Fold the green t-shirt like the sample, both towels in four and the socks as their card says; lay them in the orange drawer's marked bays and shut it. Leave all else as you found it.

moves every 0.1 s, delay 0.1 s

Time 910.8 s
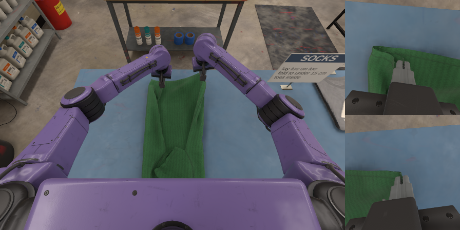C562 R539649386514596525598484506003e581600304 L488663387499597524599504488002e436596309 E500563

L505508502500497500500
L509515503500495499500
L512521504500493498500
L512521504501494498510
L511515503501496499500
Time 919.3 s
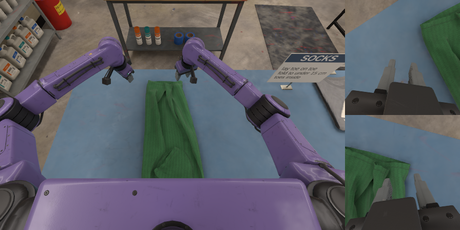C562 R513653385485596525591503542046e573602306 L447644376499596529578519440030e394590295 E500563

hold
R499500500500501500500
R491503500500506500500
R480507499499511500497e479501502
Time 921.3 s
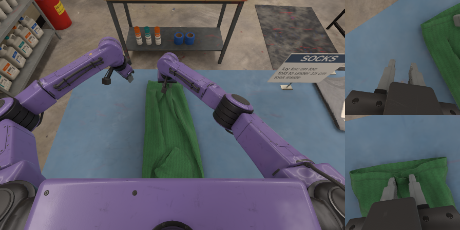C562 R494670385494597525600505501027e546600305 L448644376499596529578519440030e395590295 E500563

R504500500
R504500500500500500493
R504500500
R505500500500500500495
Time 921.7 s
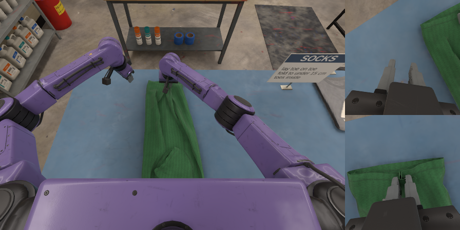C562 R495670385494597525600506501014e548601305 L447644376499596529578519440030e395590295 E500563

R505500500
R505500500500500500495
R504500500
R503500500
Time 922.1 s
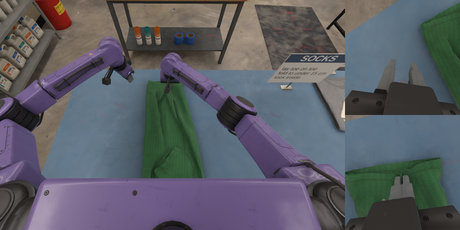C562 R497670385494597525600506501004e550602305 L447644376499596529578519440030e395590295 E500563

hold
hold
R501501500500500500490
R501499500
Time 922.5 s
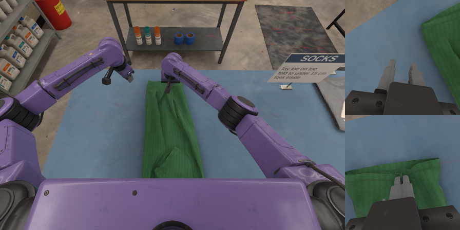C562 R498670385494597524600506501004e550602305 L448644376499596529578519440030e395590295 E500563

R504491500500500499500
R507482500
R509476500500500498500
R509474500e514498502
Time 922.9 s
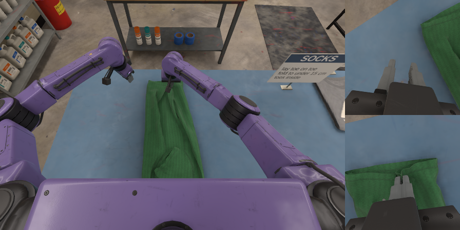C562 R499668385495597525600505501004e553602306 L448644376499596529578519440030e395590295 E500563

R509474500500500498500
R509475500
R506483500
hold
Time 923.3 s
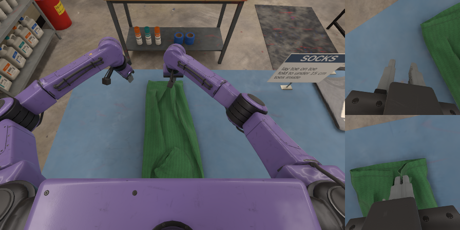C562 R502659385496597525600504501004e557601307 L447644376499596529578519440030e395590295 E500563

hold
hold
hold
hold
R508496500500500499500 L509506503499501500493
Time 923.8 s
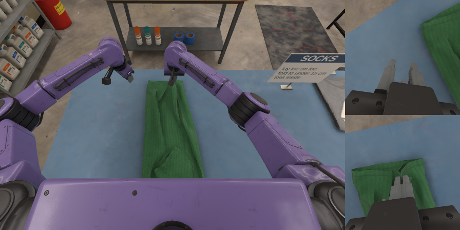C562 R503657385497597525600503501004e558600307 L447644376499596529578519440030e395590295 E500563

R517492500 L517513507499502501485
R524489500500500499500 L524519510498503501500
R526490500500500499500e522503498 L525520512498504501494
R526490499e520503498 L525519512498504501500
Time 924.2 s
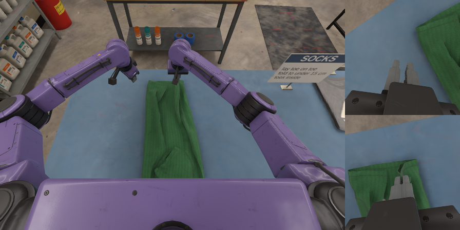C562 R508654385498597525600502501004e563600307 L453648379499596527576518438007e399591298 E500563

R525490499500500498500e519502498 L524519511499504501492e528510512
R525489499e519499499 L524519510499503501500e528510512
R525490499e519499498 L525520510499503501500e528510511
R526494500e519501497 L527523508e530509510
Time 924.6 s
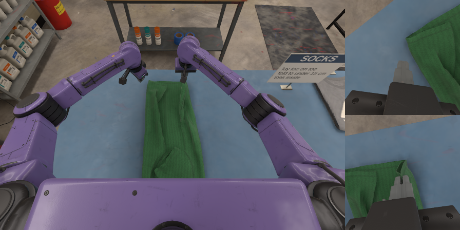C562 R517650385499597525600500501004e570601306 L462655383499597525573518434000e409594303 E500563

R528499500e519502496 L529525507e531510508
R529503499e520503495 L530527505e531510506
R527503498500500499500e519503494 L528527504e531510505
R523503499 L519523503
